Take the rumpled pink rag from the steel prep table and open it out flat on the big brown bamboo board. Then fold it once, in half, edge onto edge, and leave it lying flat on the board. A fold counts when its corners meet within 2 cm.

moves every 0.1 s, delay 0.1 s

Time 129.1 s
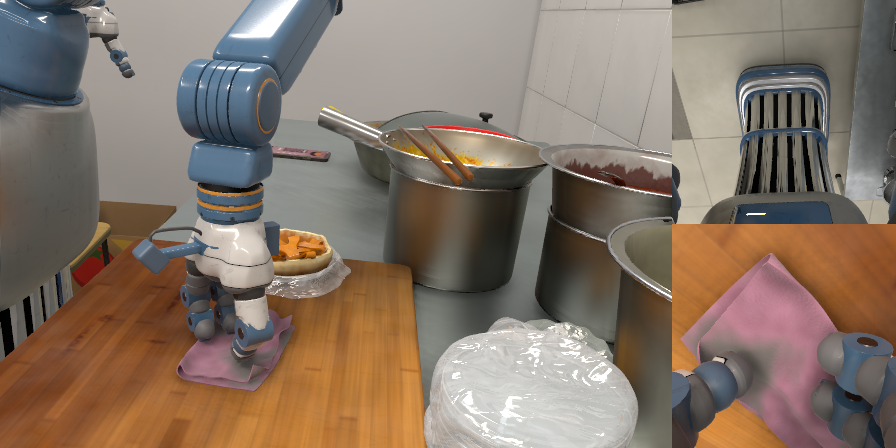C520 R478580379502600498441503581031t500472616i515526617m485526617e488488447 L374541567500600500600500493114t500572616i515429617m485429617e341436518

R500506500
R500506500
R500504500
hold
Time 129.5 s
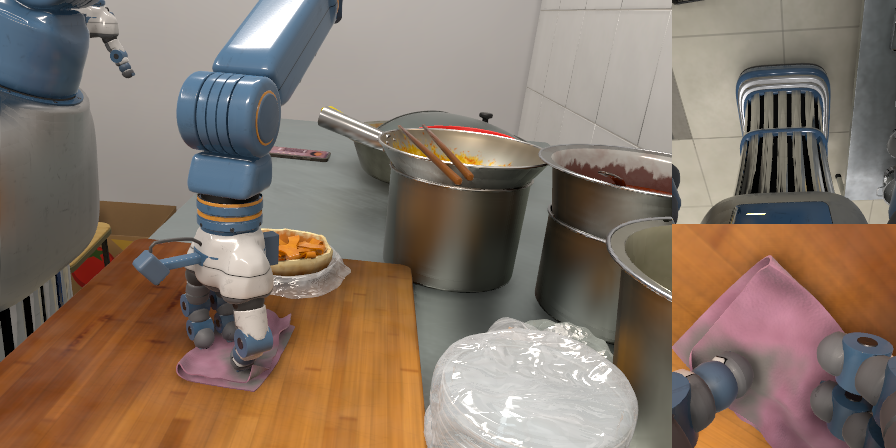C520 R478582379502600498441503581031t500472616i515526617m485526617e488489447 L374541567500600500600500493114t500572616i515429617m485429617e341436518

hold
R501501499t500497500i500504500m500504500
R502501498499500499500t500490500i500511500m500511500
R502502497t500482500i500519500m500518500
R502502497500500500500t500485500i500521500m501520500
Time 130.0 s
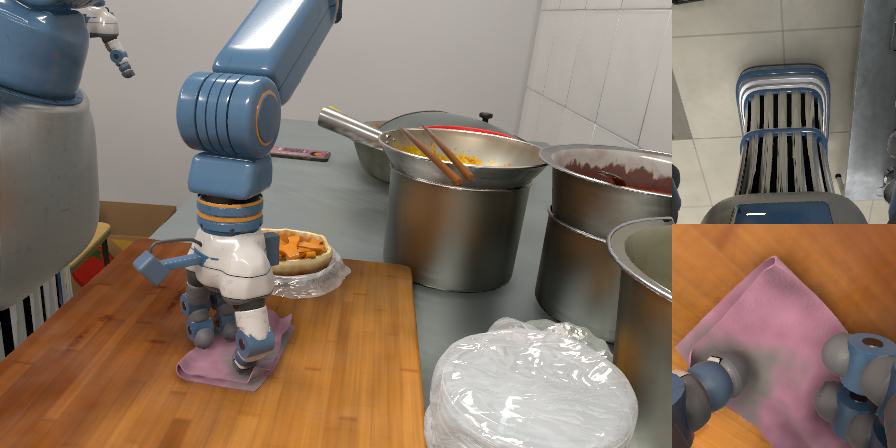C520 R478582379502600497441504581039t500468616i515530617m485530617e488490447 L374541567500600500600500493114t500572616i515429617m485429617e341436518

R502502498501500501500t500491500i500519500m501519500
R502502498501500501500t500497500i500515499m501515499
R502502498i500511499m500511499
R501502498501500500500t500501500i500505500m500505500
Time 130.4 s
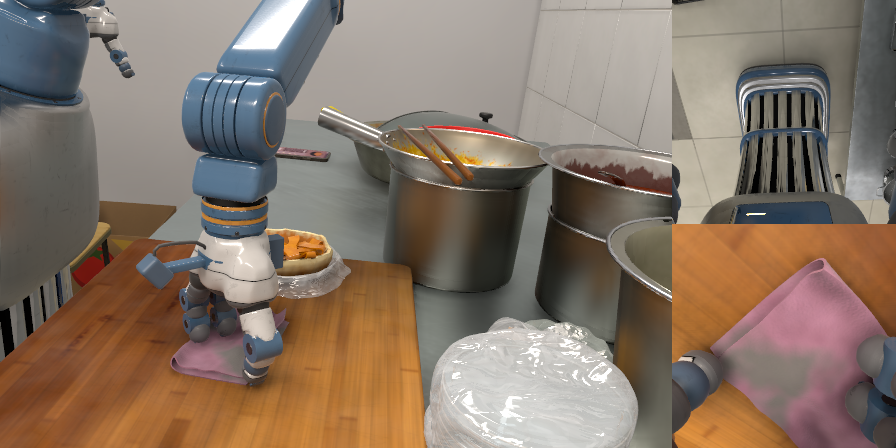C520 R479582377501600498441502581068t500457616i515547616m485547616e487490445 L374541567500600500600500493114t500572616i515429617m485429617e341436518

R501502498t500506499i500493501m500494501
R502502498t500512497i500486500m500486500
R502502498500500500500t500516496i500481499m500481499
R502502498t500512497
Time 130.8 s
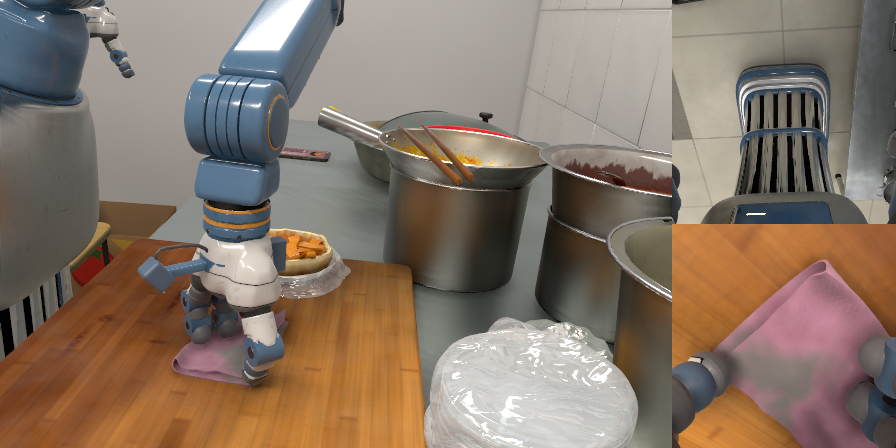C520 R480582377501600500441501581057t500463615i515544617m485543617e487491444 L374541567500600500600500493114t500572616i515429617m485429617e341436518

Rt500506499
Rt500502501i500495500m500495500
R500501500500500500500t500499502i500498501
Rm500500501
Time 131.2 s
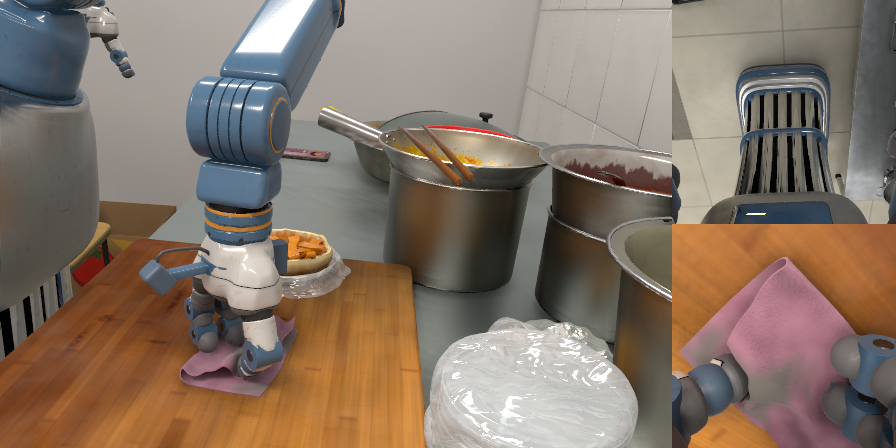C520 R480582376501600500441501581037t500472613i515532615m485532616e487491444 L374541567500600500600500493114t500572616i515429617m485429617e341436518

hold
Rt500499501
Rt500498501i500501501m500501501
R501500499499500499500
R502499498498500499500
hold
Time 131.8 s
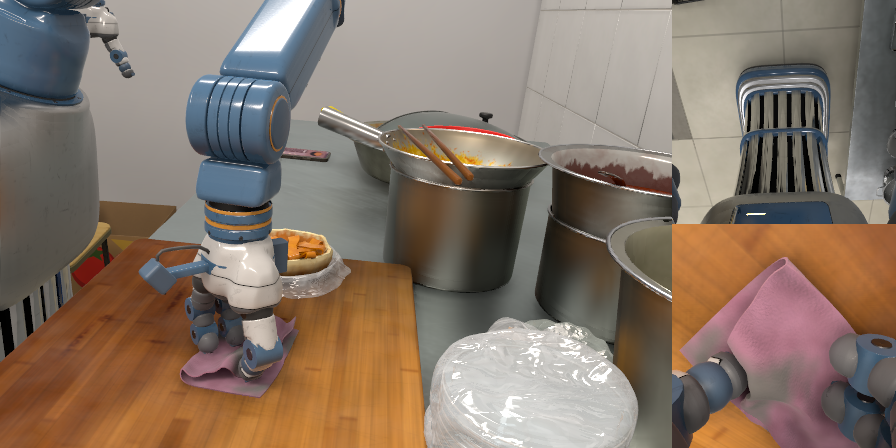C520 R480582376501600499441501581040t500470615i515532617m485532617e487491444 L374541567500600500600500493114t500572616i515429617m485429617e341436518

Rt500495501i500502501m500502501
Rt500489501i500509501m500509501
Rt500488500i500512500m500512500
Rt500491500i500513500m499513500
